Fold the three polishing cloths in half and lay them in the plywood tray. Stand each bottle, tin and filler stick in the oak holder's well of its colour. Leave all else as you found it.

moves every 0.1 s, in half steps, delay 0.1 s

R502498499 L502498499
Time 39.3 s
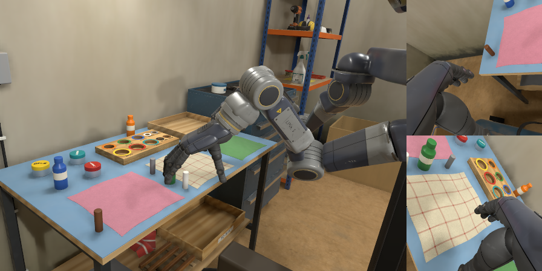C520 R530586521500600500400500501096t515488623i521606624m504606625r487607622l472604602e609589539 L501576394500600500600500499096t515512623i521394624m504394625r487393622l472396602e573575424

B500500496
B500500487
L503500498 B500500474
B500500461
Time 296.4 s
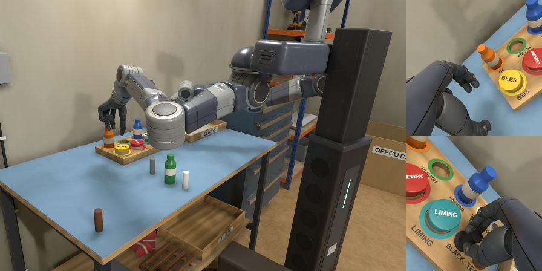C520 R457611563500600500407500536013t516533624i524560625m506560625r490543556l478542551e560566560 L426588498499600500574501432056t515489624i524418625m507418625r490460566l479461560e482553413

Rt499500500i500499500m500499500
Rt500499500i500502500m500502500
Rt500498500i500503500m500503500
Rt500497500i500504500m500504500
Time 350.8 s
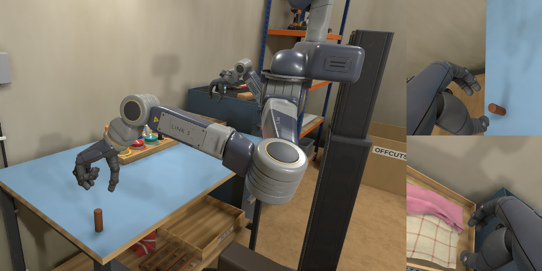C520 R519580620486598515432480570040t514519624i524574625m506574625r490540566l479539560e593594583 L442595407500600500598500482040t515481624i524427625m507426625r490460566l479461560e536558367

L495538496500500500500t500498500i499500500m500501500l500499500e500514504
L496532498t500495500i500503500m500503500l500500499
L499528498t500501501i500499501m500500501l500500501
L502526499t500501500i500499500
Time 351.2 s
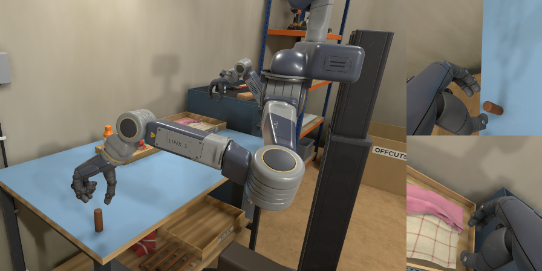C520 R519579620486598515432480570040t514519624i524574625m506574625r490540566l479539560e593594583 L440603406500600500598500482034t515478624i523428625m507428625r490460566l479461559e537561368

L503526501
L503526501
L502524499
L502524499
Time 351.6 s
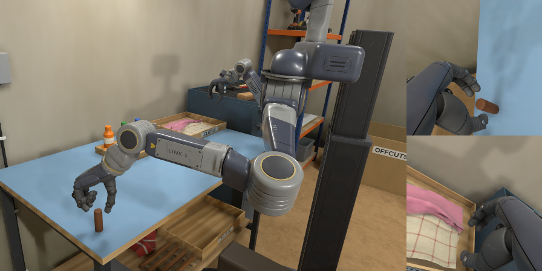C520 R519580620486598515432480570040t514519624i524574625m506574625r490540566l479539560e593594583 L440609406500600500598500482037t515479624i523427625m507427626r490460566l479461560e537565369

L503524501
L502518499l500500499
L502510499
hold
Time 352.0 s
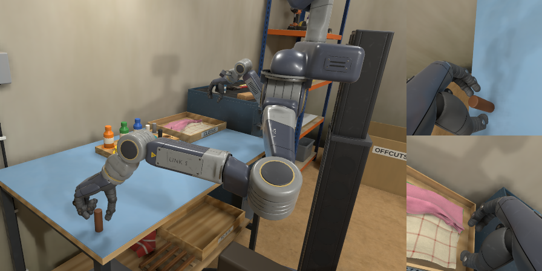C520 R519580620486598515432480570040t514519624i524574625m506574625r490540566l479539560e593594583 L440614406500600500598500482037t515479624i523427625m507427626r490460566l478461560e538567370

hold
hold
Lt500496500i500504500m500506500
hold
Lt500496500i500505500m500506500
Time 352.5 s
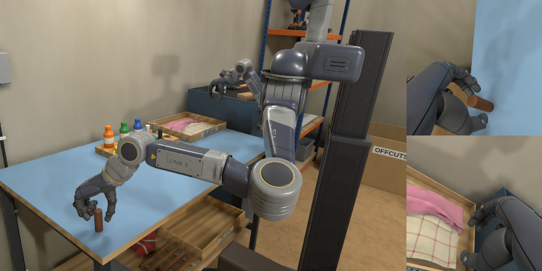C520 R519580620486598515432480570040t514519624i524574625m506574625r490540566l479539560e593594583 L440614406500600500598500482031t515476624i523430625m507432626r490460566l478461559e538567370

Lt500496500i500505500m500506500
Li500505500m500506500
Lt500497500i500505500m500506499
Lt500496500i500505500m500506499
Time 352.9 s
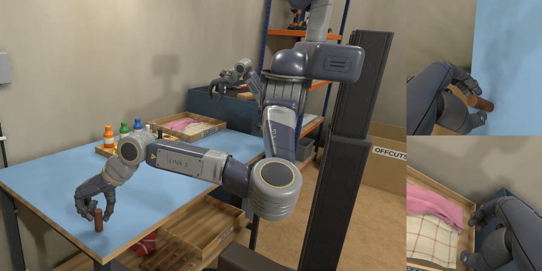C520 R519580620486598515432480570040t514519624i524574625m506574625r490540566l479539560e593594583 L440614406500600500598500482020t515473624i523436625m507439625r490460566l478461559e538567370

Li500505500m500505500
Lt500496500i500505500m500504500
Lt499501500i500505500m500499500
Lt500497499i500501499m500501499
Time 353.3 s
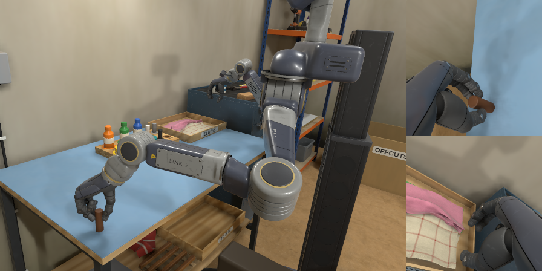C520 R519580620486598515432480570040t514519624i524574625m506574625r490540566l479539560e593594583 L440614406500600500598500482015t515471625i524441626m507442625r490460566l478461559e538567370

Lt500492498i500502499m499503499r500500499l501500499
Lt501490498m499504499r500500497l501500497
Lt501493499i499503499
Lt501493498i499504498r500500497l500500497
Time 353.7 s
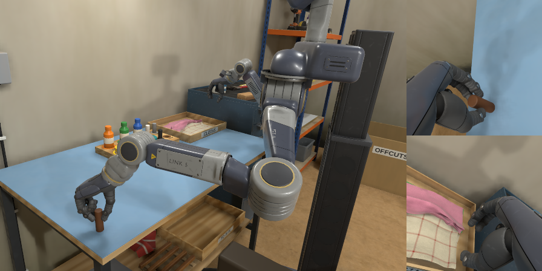C520 R519580620486598515432480570040t514519624i524574625m506574625r490540566l479539560e593594583 L440614406500600500598500482013t515469624i524440626m506443625r491460563l479461557e538567370

Lr500500497
Lt500492498i499506499m500505498l500500498
Lr500500497l500499498
Ll501499498
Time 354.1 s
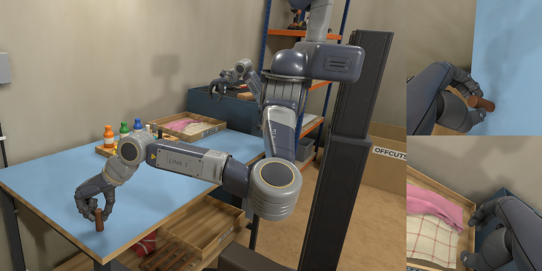C520 R519580620486598515432480570040t514519624i524574625m506574625r490540566l479539560e593594583 L440614406500600500598500482012t515470624i524441626m506444625r491460560l479460554e538567370

Li499505498m500504499r499499498l500499498
hold
Lt501490497r500499498l500499498
hold
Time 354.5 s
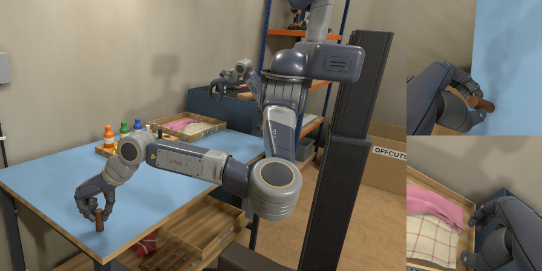C520 R519579620486598515432480570040t514519624i524574625m506574625r490540566l479539560e593594583 L440614406500600500598500482012t515470624i524441625m506444625r490459558l478459552e538567370

hold
L501494502m500504498r499498499
L502488503t500490498
L503478505502502499500e494484494
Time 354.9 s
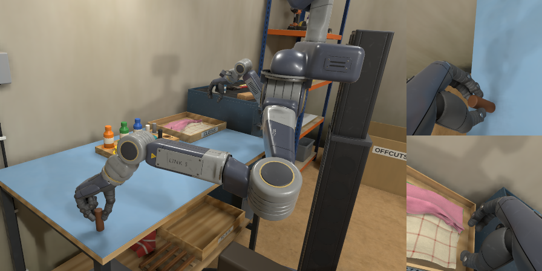C520 R519580620486598515432480570040t514519624i524574625m506574625r490540566l479539560e593594583 L440613406500600500598500482012t516469624i524440625m506444625r490458556l479458551e538567369

L502470508i499506498e493478492
L503462510500502500500t500489497
L504460516500502500500
L506462527500504500500m500505497
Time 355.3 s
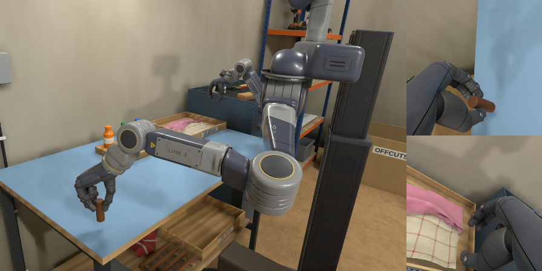C520 R519579620486598515432480570040t514519624i524574625m506574625r490540566l479539560e593594583 L441606409500600500598500480012t515469624i524441625m506444625r490457556l478458551e536563368

L508470534500504500500
L512480549500506500500
L515488563500508500500t501488497e479492503
L518492575500510500500
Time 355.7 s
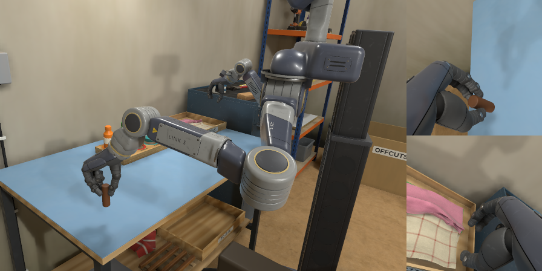C520 R519580620486598515432480570040t514519624i524574625m506574625r490540566l479539560e593594583 L443601419500600500597500476012t515469624i524441625m506444625r490457556l478458551e532561368

L519494581500512500500i499507498
L519494586500512500500
L520494588502512499500e457498518
L520492588502512499500e452494521
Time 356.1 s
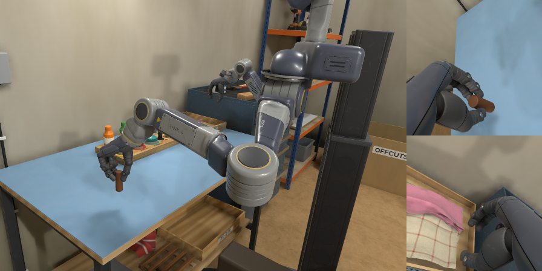C520 R519579620486598515432480570040t514519624i524574625m506574625r490540566l479539560e593594583 L447600438501600500594500467012t516469624i524441625m506444625r490457556l478458551e524561372

L519492586501510502500e450498526
L519492586501510502500e447500533
L520492588500512500500e443498537
L518492589500512500500e442496540
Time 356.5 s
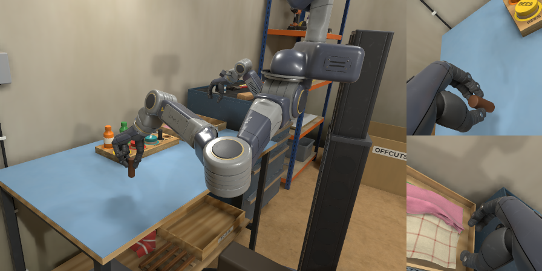C520 R519580620486598515432480570040t514519624i524574625m506574625r490540566l479539560e593594583 L451598457500600500591500459012t516469624i524441625m506444625r490457556l478458551e513560378

L519492586500512500500e442496544
L519492586500512500500e444496548
L519492586501510502500e446496554
L520492588501510502500e448494558
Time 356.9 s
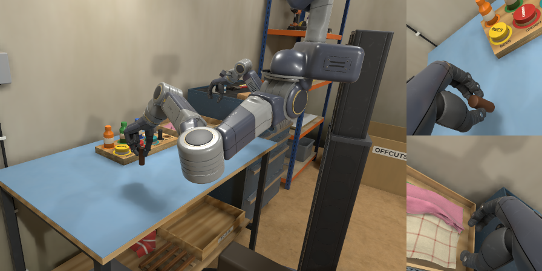C520 R519579620486598515432480570040t514519624i524574625m506574625r490540566l479539560e593594583 L455597477500600500587500451012t516469624i524441625m506444625r490457556l478458551e500559389

L519494586500512500500e449492564
L519492586502512499500e454494568
L519492586502512499500e458494568
L519492586501512502500e461492573
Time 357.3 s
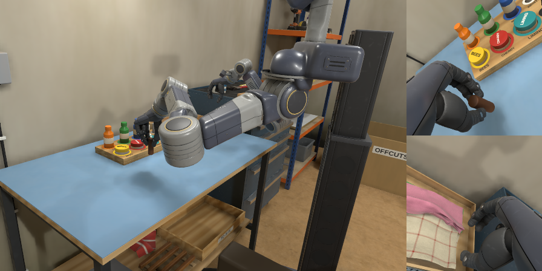C520 R519580620486598514432480570040t514519624i524574625m506574625r490540566l479539560e593594583 L459596497501600500582500443012t516469624i524441625m506444625r490457556l478458551e490557404

L519492586501510502500e465490575
L519492586500510500500e470490577
L519494586500512500500e476490578
L518494584503512501500e482492577
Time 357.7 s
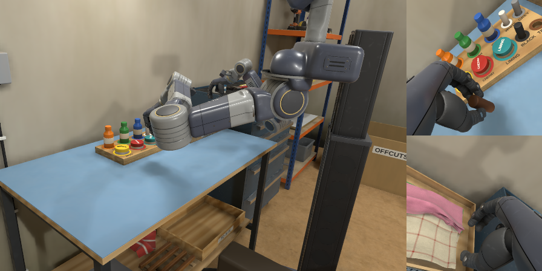C520 R519580620486598514432480570040t514519624i524574625m506574625r490540566l479539560e593594583 L463594516500600500577500437012t516469624i524441625m506444625r490457556l478458551e483555421

L515494583503512501500e486492577
L511494579501510502500e491490577
L506496575501510502500e495490572
L504498571502508499500
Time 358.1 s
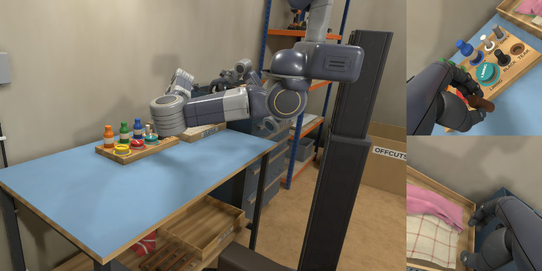C520 R519580620486598514432480570040t514519624i524574625m506574625r490540566l479539560e593594583 L465594535500600500572500430012t516469624i524441625m506444625r490457556l478458551e481553437

L500498569502508499500
L498498568501508502500
R501498497 L496500569501508502500
L495500567501508502500e512488565
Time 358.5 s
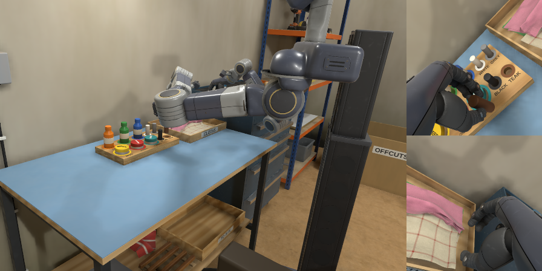C520 R519580620486598514432480570040t514519624i524574625m506574625r490540566l479539560e593594583 L465594551500600500567500426012t516469624i524441625m506444625r490457556l478458551e483552452

L495500567501508502500e515486563
L494500566503508501500
L495500560502506499500
L496502549500506500500
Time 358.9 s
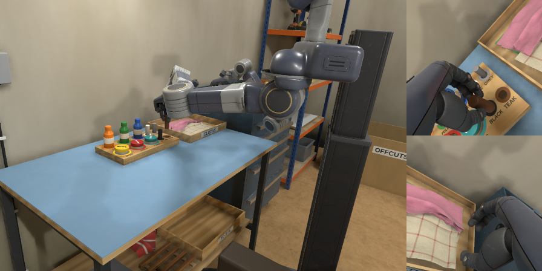C520 R519580620486598514432480570040t514519624i524574625m506574625r490540566l479539560e593594583 L463594566501600500563500422012t516469624i524441625m506444625r490457556l478458551e487549466

L497504539501506502500
L498512524
L500518512
L500524504
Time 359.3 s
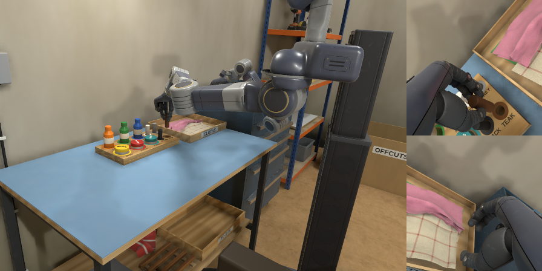C520 R519580620486598514432480570040t514519624i524574625m506574625r490540566l479539560e593594583 L463597572500600500561500421012t516469624i524441625m506444625r490457556l478458551e490550473

L502526499
L501524497
L501522497
L502518496
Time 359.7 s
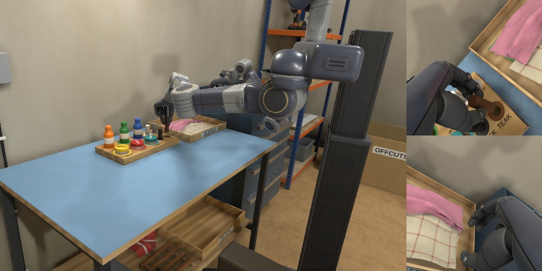C520 R519580620486598514432480570040t514519624i524574625m506574625r490540566l479539560e593594583 L463603573500600500561500421012t516469624i524441625m506444625r490457556l478458551e491553473

L502512496
L501504497
hold
hold
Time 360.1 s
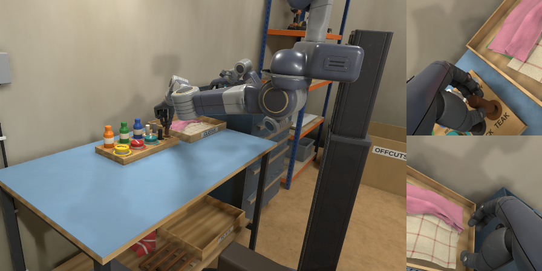C520 R519580620486598514432480570040t514519624i524574625m506574625r490540566l479539560e593594583 L463605573500600500561500421012t516469624i524441625m506444625r490457556l478458551e492554473

hold
hold
L500498496
L500498493
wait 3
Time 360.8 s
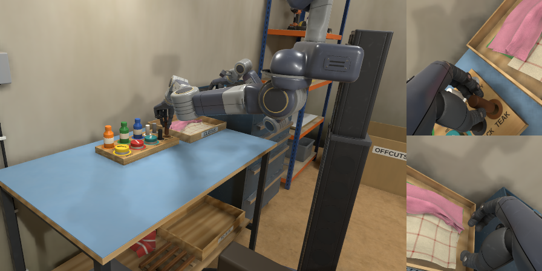C520 R519580620486598514432480570040t514519624i524574625m506574625r490540566l479539560e593594583 L462605572500600500561500421012t516469624i524441625m506444625r490457556l478458551e491554473

L502500499
L502502496
L502506496e500496500
L502508496
L502508496
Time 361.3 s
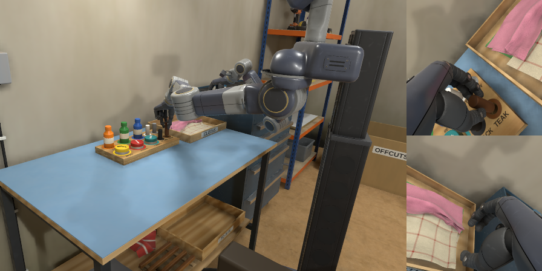C520 R519580620486598514432480570040t514519624i524574625m506574625r490540566l479539560e593594583 L463606572500600500561500421012t516469624i524441625m506444625r490457556l478458551e491554473

L502512496
L501514497
L501512497
L501510497
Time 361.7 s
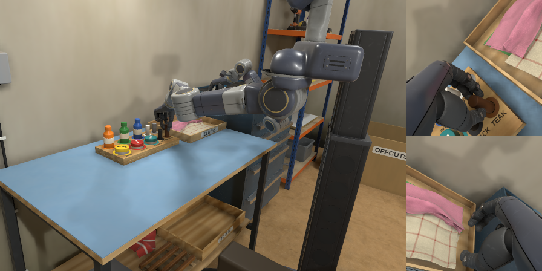C520 R519580620486598514432480570040t514519624i524574625m506574625r490540566l479539560e593594583 L463609572500600500561500421012t516469624i524441625m506444625r490457556l478458551e492555473

L501510497
L502508496
L502504496
L501502497
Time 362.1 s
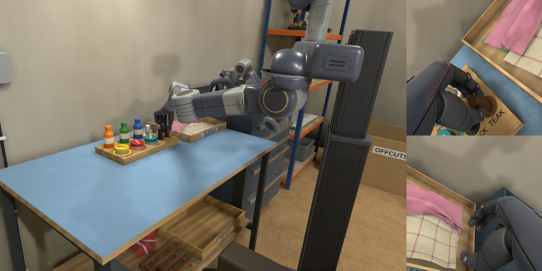C520 R519580620486598514432480570040t514519624i524574625m506574625r490540566l479539560e593594583 L463611572500600500561500421012t516469624i524441625m506444625r490457556l478458551e492556473

L501500497
Lt501488496i498507497m500504498
hold
Lt501491497i499506498m500503499
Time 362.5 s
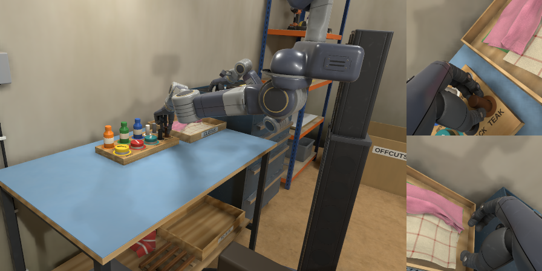C520 R519580620486598514432480570040t514519624i524574625m506574625r490540566l479539560e593594583 L463611572500600500561500421012t516469624i524441625m506444625r490457556l478458551e492556473

Lt500497500i500502500m500501500
Lt500501500i500499500m500499500
Lt500502500i500498500m500498500
Lt500503500i500497500m500497500
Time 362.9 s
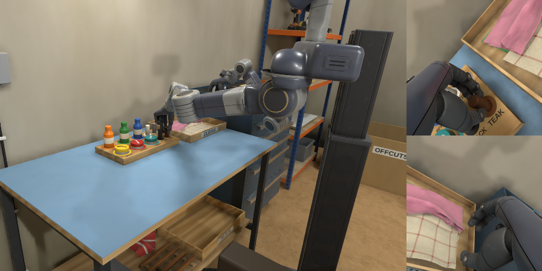C520 R519580620486598514432480570040t514519624i524574625m506574625r490540566l479539560e593594583 L463611572500600500561500421014t516471624i524439625m507443625r490457556l478458551e492556473

Lt500504500i500496500m500496500
Lt500511500i500488500m500485500r500500503l500500503
Lt500508500i500489500m500485500r500501504l500501503
Lr500502507l501502506
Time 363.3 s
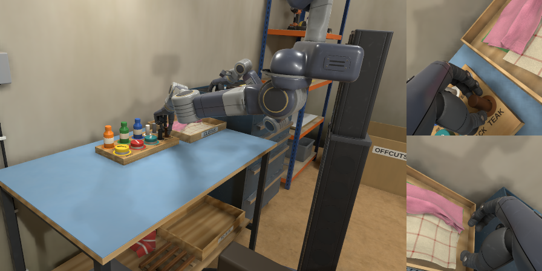C520 R519580620486598514432480570040t514519624i524574625m506574625r490540566l479539560e593594583 L463612572500600500561500421032t515478624i524431626m507432625r490458558l478459553e492556473

Ll501502504
Lr500499503l500500503
Lr500500502l500500502
Lr500500502
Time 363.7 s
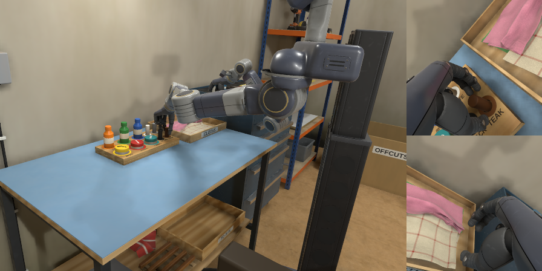C520 R519580620486598514432480570040t514519624i524574625m506574625r490540566l479539560e593594583 L463612572500600500561500421040t515481624i524426625m507425625r490459564l478460558e492556473

hold
Lr500501501l501500501
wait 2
L501494497
L501488497
L503480498
